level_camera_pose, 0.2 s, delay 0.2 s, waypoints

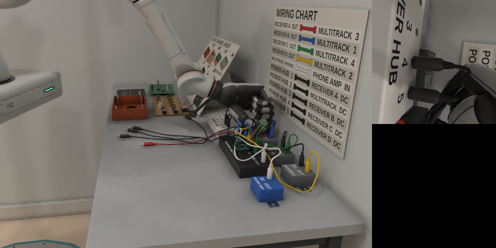R 256 377 986, 58 55 -60, 75 -7 66, 0, tips 21 54 155, 26 79 159, 9 64 90, -14 61 80, -31 60 73. Base. Camera 422, 0 34 94, 100 0 0
R564594497558555440575493566000t500500500i500500500m500500500r500500500l500500500 B500500500

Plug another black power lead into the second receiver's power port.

R564595496558555440575494566000t503495499i499505498m499498513r500498507l501498507
